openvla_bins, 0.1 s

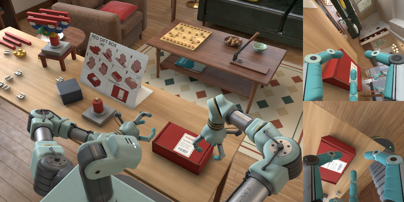R 233 199 1132, 0 74 67, -55 56 -62, 60, tips 0 -38 140, 33 19 140, -33 19 140. L -11 93 1235, 71 -32 62, 12 -81 -57, 59, tips 0 38 139, 32 -18 139, -33 -19 139. Base. Camera 1806, 0 -74 -67

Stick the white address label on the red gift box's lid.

141 129 116 128 128 128 106 128 128 128 128 128 128 128 128 128 128 128 128 128 128 128 108 128 128 128 128 128 128 128 128 128 128 128 128
